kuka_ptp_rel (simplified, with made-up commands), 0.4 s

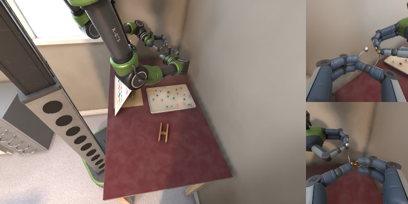R joints -2 9 68 79 -80 -15, 608 -2 218, 71 69 -14, 71 -68 19, 10, tips 0 -18 128, 12 10 131, -12 8 131. L joints 6 14 66 65 -91 -29, 629 64 231, 63 -77 -14, -72 -51 -47, 0, tips 0 3 129, 12 -6 132, -12 -7 132. Torso joints 784. Base. Camera -38 -600 732, 42 49 -77, 78 -63 2

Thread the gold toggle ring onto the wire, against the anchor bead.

R: GRIP(27.1)
R: SET_thumb({thumb_x 0.0, thumb_y -10.2, thumb_z 1.6})
R: SET_index({index_x 0.0, index_y 17.5, index_z 1.1})
R: SET_middle({middle_x 0.0, middle_y 16.2, middle_z 0.2})
L: SET_thumb({thumb_x 0.0, thumb_y -2.0, thumb_z -2.5})
L: SET_index({index_x 0.0, index_y 1.1, index_z -1.6})
L: SET_middle({middle_x 0.0, middle_y 0.9, middle_z -1.5})
